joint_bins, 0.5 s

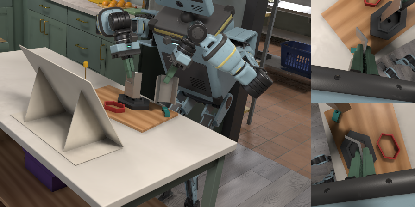R joints 130 6 -77 64 -80 83 -24, 601 66 138, 6 42 -90, 99 -13 0, 3. L joints 113 43 -50 101 -93 100 6, 562 207 154, 27 -31 -91, -75 -66 0, 3. Torso joints 322. Camera 1719 972 640, -76 -52 -39, -60 79 11

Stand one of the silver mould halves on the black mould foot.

126 123 130 121 133 133 104 0 128 128 128 128 128 128 128 0 128
